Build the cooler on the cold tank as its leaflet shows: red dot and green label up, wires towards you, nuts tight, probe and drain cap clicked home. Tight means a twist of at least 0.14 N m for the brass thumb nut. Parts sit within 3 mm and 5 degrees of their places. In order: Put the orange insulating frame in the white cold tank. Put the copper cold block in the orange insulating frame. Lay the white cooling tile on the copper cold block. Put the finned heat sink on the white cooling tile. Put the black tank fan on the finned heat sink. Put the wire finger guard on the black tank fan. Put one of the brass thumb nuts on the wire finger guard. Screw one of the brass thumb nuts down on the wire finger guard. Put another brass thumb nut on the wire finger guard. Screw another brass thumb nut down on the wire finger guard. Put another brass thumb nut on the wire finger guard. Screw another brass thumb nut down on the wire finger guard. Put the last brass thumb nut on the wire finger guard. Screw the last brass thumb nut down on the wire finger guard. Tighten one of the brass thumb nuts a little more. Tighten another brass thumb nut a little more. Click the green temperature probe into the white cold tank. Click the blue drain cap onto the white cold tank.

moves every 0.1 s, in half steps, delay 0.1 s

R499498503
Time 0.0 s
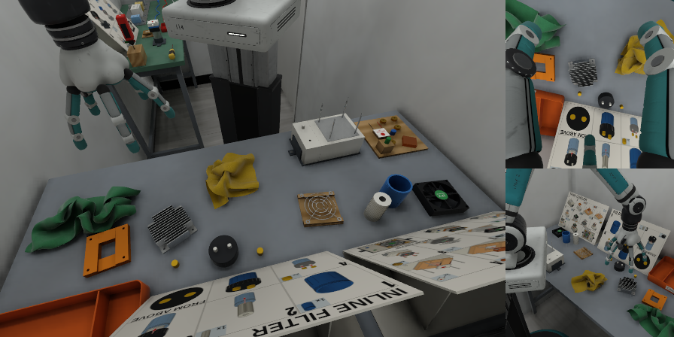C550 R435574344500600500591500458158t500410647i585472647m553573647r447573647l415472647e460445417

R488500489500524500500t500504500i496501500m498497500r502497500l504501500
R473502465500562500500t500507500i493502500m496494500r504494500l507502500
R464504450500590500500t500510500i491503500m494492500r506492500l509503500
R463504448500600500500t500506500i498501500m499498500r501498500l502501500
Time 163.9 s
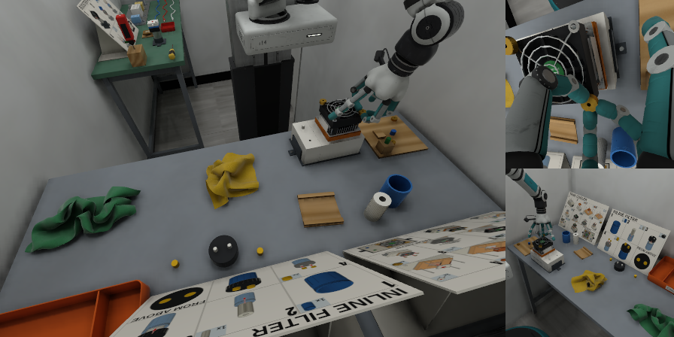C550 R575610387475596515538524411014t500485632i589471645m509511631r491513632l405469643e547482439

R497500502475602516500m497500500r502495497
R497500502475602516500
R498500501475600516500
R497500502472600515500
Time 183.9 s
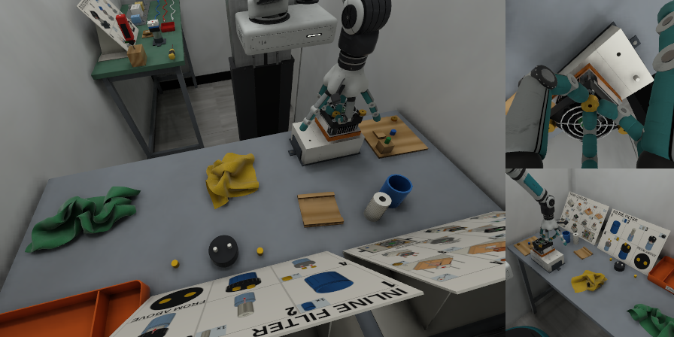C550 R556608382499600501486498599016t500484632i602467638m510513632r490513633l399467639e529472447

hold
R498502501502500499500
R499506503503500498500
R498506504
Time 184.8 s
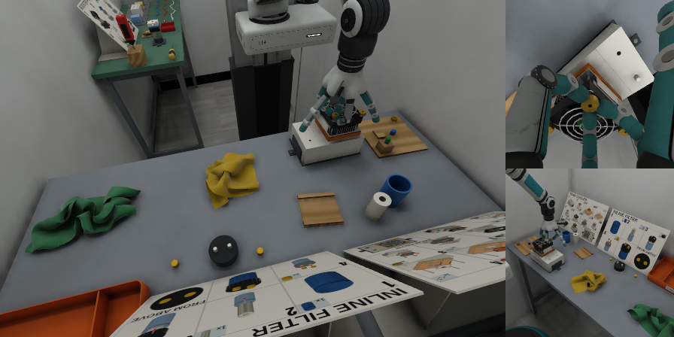C550 R556609382499600503486497599016t500484632i602467638m510513632r490513633l399467639e530472446

R498506501
hold
hold
R497498502499544498500m499498498l499500499
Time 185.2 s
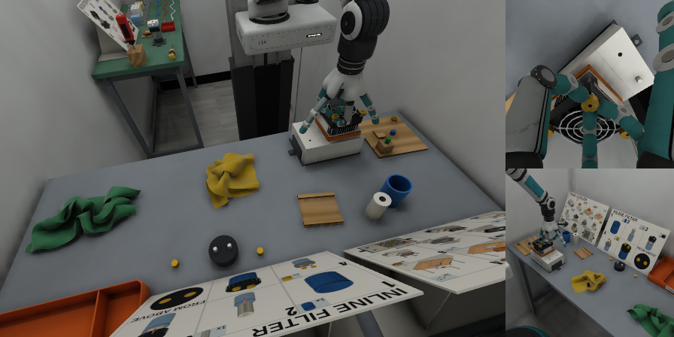C550 R556610382499600503486497599016t500484632i602467638m510513632r491513632l399467639e530473445

R497498502502590499500t500504498i498501501m498496497r502497498l501501501
R497496502506612499500t500506496i494502504m496495496r503496497l504501502
R497496502512614497500i494502504l506502504
R497496502517614497500i493502504r503495497l506502504
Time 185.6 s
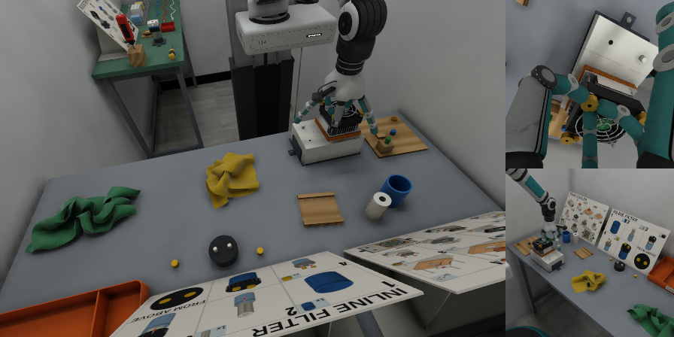C550 R556610382503600505548494588014t500485632i598468640m509512632r491513632l401468640e529473444

R497496502521614499500i494502503l506502503
R497496502524614504500i495502503
R498496501528614506500i496502502l503501501
R498496501531612511500t500505497l503501502
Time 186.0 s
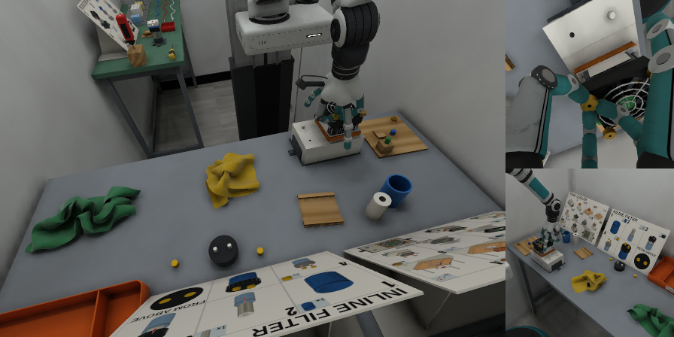C550 R556610383510598515597486521014t500485631i592470644m509512632r491512632l408470644e527475440

R497498502531612516500
R497498502526608519500
R497498502519604523500
R498498504516600525500
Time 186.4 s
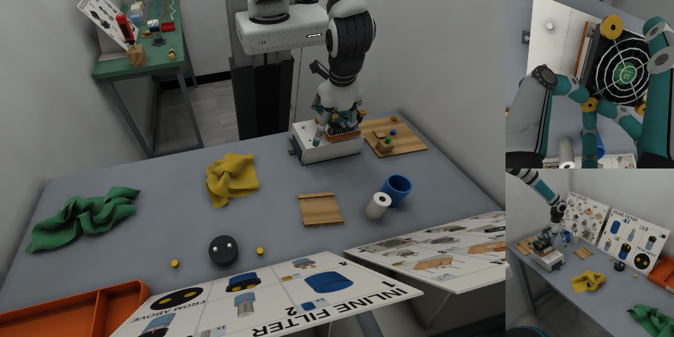C550 R556610383516596524582501443014t500485632i590471645m510512632r491512632l410471645e527477437

R498498504516600525500
R498498504516600525500
R498498504516600525500
R498498504516600525500
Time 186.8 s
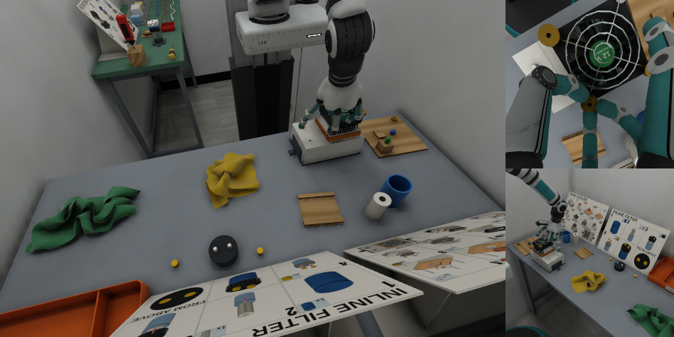C550 R556610383516596524520521404014t500484633i590471645m510511631r492512631l410471645e527477437

R498498504516602525500
R498498504516602525500
R498500504516600525500
R498500504518600524500
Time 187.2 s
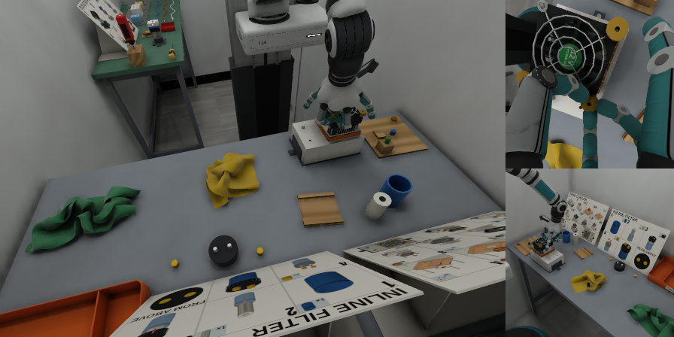C550 R556609382516596524446529421014t500485632i590471645m510511631r492512632l410471645e527477437

R498500504516600525500t500506495m495498497r502495497
R498500504517600527500
R499498503517600527500
R498500504516602525500
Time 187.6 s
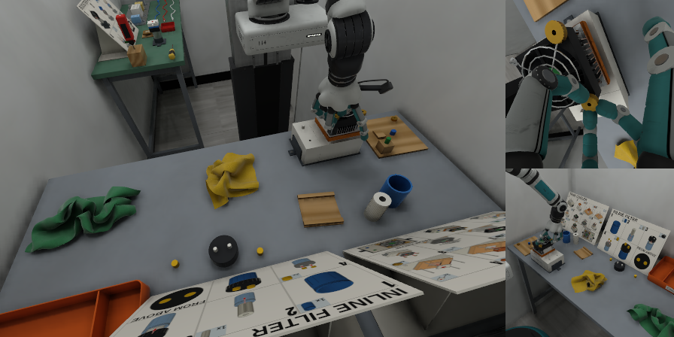C550 R556609383516596525404520482014t500485632i590471645m509511630r491513632l410471645e527477437

R498498504516602525500m496498499
R498498504516600525500
R498498504516600525500
R498498504517600527500t500505497r503494495
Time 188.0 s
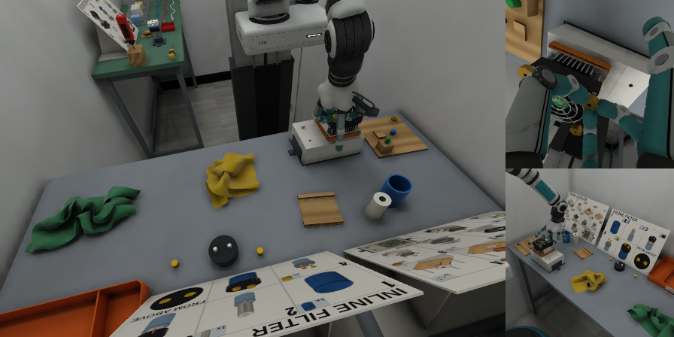C550 R556610383516596525416500554014t500485631i590471645m510512631r491513633l410471645e527477437

R498500504517602527500
R498500504514586522500
R496500505507548512500m494496496
R496500505503516505500
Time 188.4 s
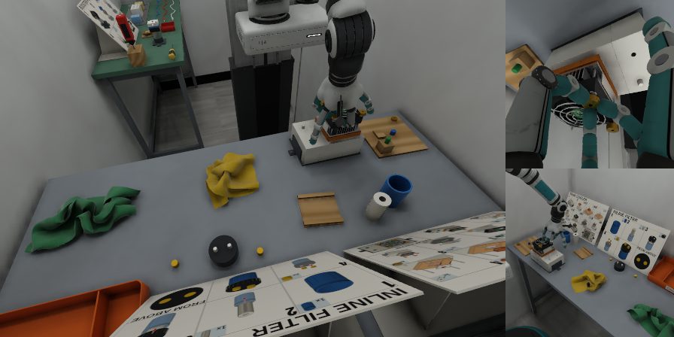C550 R556609382516596524468482593014t500485631i590471645m510513633r491512632l410471645e527477437

hold
hold
Rt500503499m496497497r502497498
R497502507499490498500t500501500m499499500r500499500
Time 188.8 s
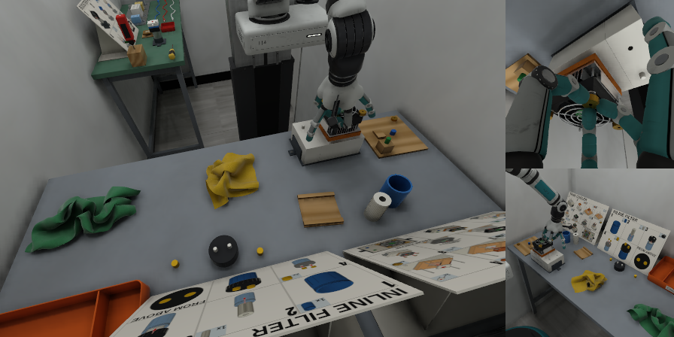C550 R556609382516596524472481594014t500485631i590471645m510513633r491512632l410471645e527477437

R497502507493456488500t500499500m500501500r500501500
R499502506487418480500m501501500r500501500
R498502504484400475500t500499500r499502500
R497500502484398475500t500499500m501501500r499502500
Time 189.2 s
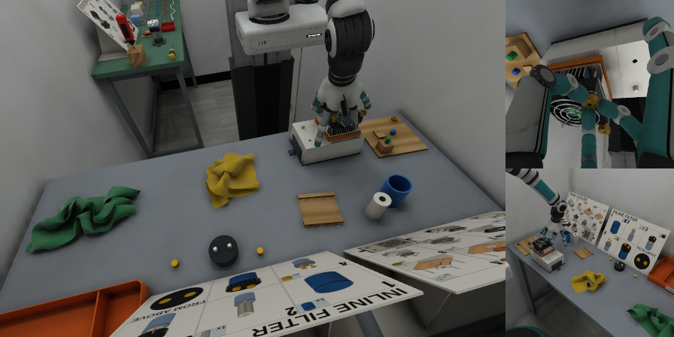C550 R556610383516596524429494570017t500484631i590471645m511514633r490512631l410471645e527477437

R497500502484398475500t500498500m502502500r499503501
R498498501483398473500t500498499r499502500
R498498501483400473500m501501500
R497498502483400473500i505498497m500501500l495498497
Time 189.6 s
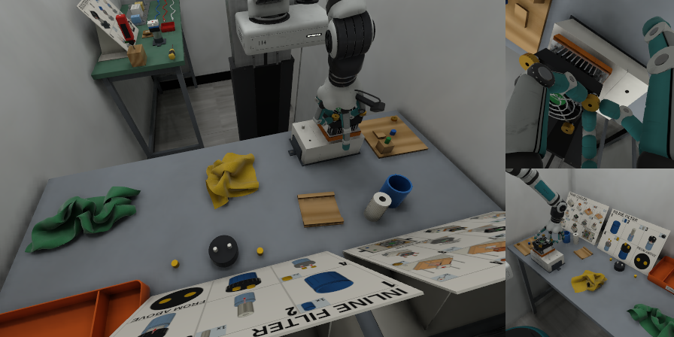C550 R556610383516596524401516503022t500481631i590471645m512516633r488515632l410471645e527477437

R497498502484400475500t500500501i514495492r500501500l487496492
R498498501484400475500t500499502i516495490r500501501l484495489
R498498501484400475500i514495491m500500499l487496491
R498498501483398473500i509497493l490497493
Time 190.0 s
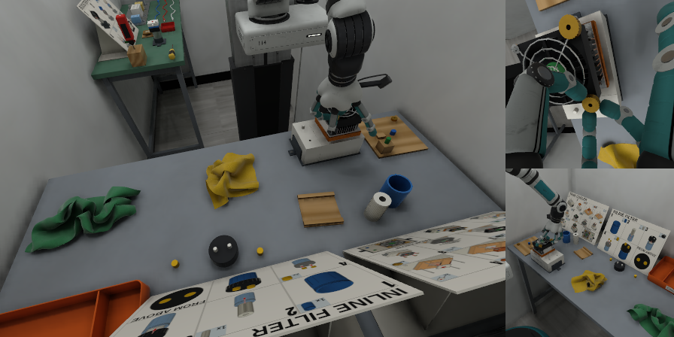C550 R556610383516596524430528434023t500480632i605466635m512516633r488516632l396466636e527477437

R498498501485398472500i506498495l493498495
R498498501484400475500i503499497l495498496
R497498502484400475500
R497498502484400475500
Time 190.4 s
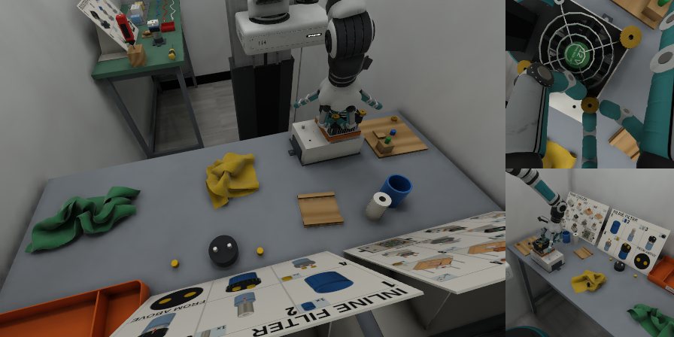C550 R556610383516596524500525403023t500480633i609465633m512516632r488516633l388464630e527477437

R497498502484400475500i504499496l499500499
R498498501483400473500
R498498501483400473500
R498498501484400475500l498499498
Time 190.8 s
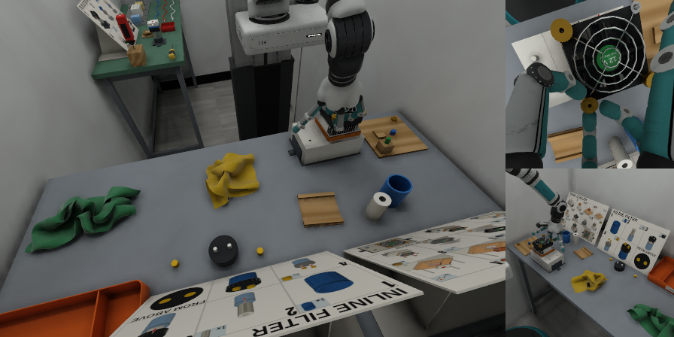C550 R556610383516596524569507427023t500480633i609465632m512516632r488516633l389464631e527477437

R498498501484398475500
R498498501484398475500
R497498502483400473500l499500499
R497498502483400473500
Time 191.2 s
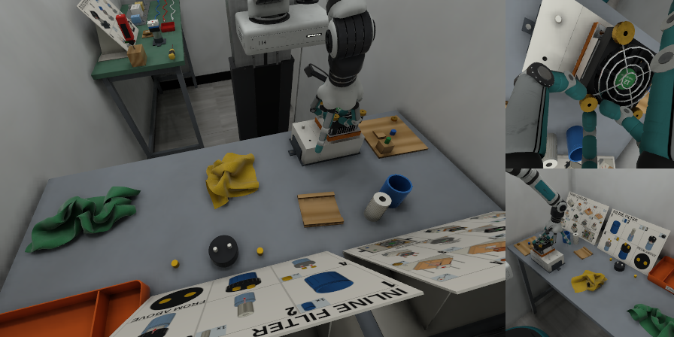C550 R556610383516596525599485494023t500480633i609465632m512516632r488516633l387463629e527477437

R497498502484400475500
R498500501484400475500
R498500501484400475500l498499498
R497498502483400473500
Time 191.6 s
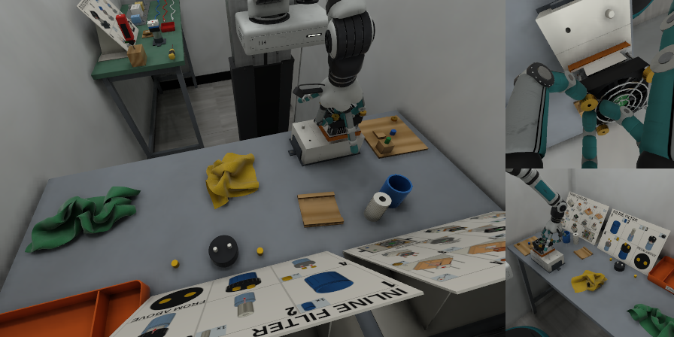C550 R556610383516596525572472563023t500480633i609465632m512516632r488516633l389464631e527477437

R497498502483400473500
R497498502485408476500t500502500m499499500r501499500l499500499
R498498501491444486500t500505500m497496500r503496500
R498498501497482495500t500505500
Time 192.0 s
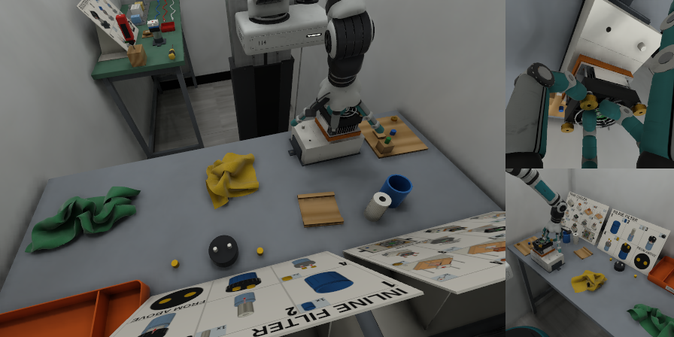C550 R556610383516596525518473594020t500482633i609465632m511515633r489515633l388464630e527477437

Rt500501500m497496500r503496500
Rt500501499i503499497m499499499r501499499l499500499
Rt500504496i501499499m498498497r502498497l501500501
Rt500507495i498500502m497496496r503496496l504501504
Ri495501504r503496496l507502506
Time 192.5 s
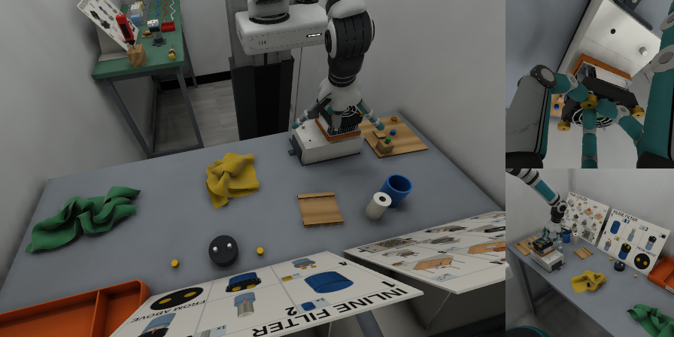C550 R556610383516596525518473595016t500484632i609465633m509513632r491512632l390464632e527477437

Rt500507496i493502505l507502506
R498498504504526507500i494502505m497496497l507502505
R498498504511566517500i494502504r503496497
R498498504515592524500i494502504l503501502
